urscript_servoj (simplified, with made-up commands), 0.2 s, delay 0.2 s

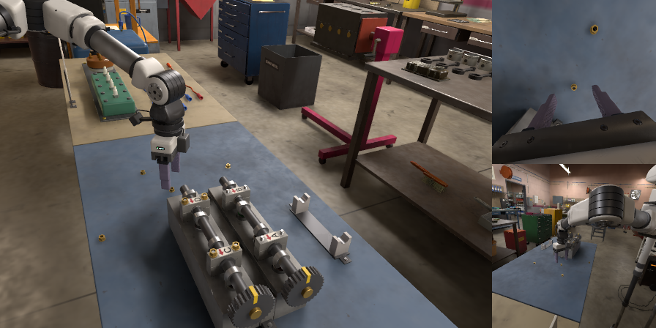R joints -41 102 108 112 84 69 -21, 689 -93 46, 0 0 -100, 73 69 0, 67. Torso joints 628. Base. Camera 357 -744 530, 56 64 -52, 77 -63 6
servoj([-0.7114, 1.7867, 1.8795, 1.9462, 1.4698, 1.2117, -0.3684])
rq_move(100)
set_torso([0.628])
set_base([0.000, 0.000, 0.0000])

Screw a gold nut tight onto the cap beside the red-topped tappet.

servoj([-0.7079, 1.7789, 1.8896, 1.9441, 1.4809, 1.2054, -0.3685])
set_base([0.000, 0.000, -0.0001])
